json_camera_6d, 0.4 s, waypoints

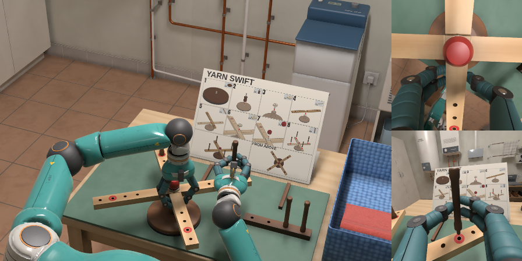R 109 85 1693, 14 -55 82, 99 12 -8, 6, tips 0 -12 144, 12 11 146, -12 11 146. L -51 196 1666, -3 82 57, 97 -10 20, 27, tips 0 22 145, 12 -23 146, -12 -22 146. Base. Camera 1225, 2 -82 -57
{"right": {"position": [0.109, 0.085, 1.693], "rotation": [0.050, -0.827, -0.560, 0.990, 0.117, -0.085], "gripper": 0.006, "thumb": [0.000, -0.012, 0.144], "index": [0.012, 0.011, 0.146], "middle": [-0.012, 0.011, 0.146]}, "left": {"position": [-0.051, 0.196, 1.666], "rotation": [-0.225, -0.561, 0.796, 0.974, -0.102, 0.203], "gripper": 0.027, "thumb": [0.000, 0.022, 0.145], "index": [0.012, -0.023, 0.146], "middle": [-0.012, -0.022, 0.146]}, "base": [0.000, 0.000, 0.000]}

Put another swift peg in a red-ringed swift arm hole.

{"right": {"position": [0.108, 0.091, 1.696], "rotation": [0.049, -0.837, -0.546, 0.990, 0.115, -0.087], "gripper": 0.000, "thumb": [0.000, 0.017, 0.126], "index": [0.012, -0.016, 0.132], "middle": [-0.012, -0.014, 0.132]}, "left": {"position": [-0.051, 0.196, 1.666], "rotation": [-0.224, -0.563, 0.795, 0.974, -0.103, 0.202], "gripper": 0.012, "thumb": [0.000, -0.010, 0.129], "index": [0.012, 0.006, 0.134], "middle": [-0.012, 0.007, 0.134]}, "base": [0.000, 0.000, 0.000]}
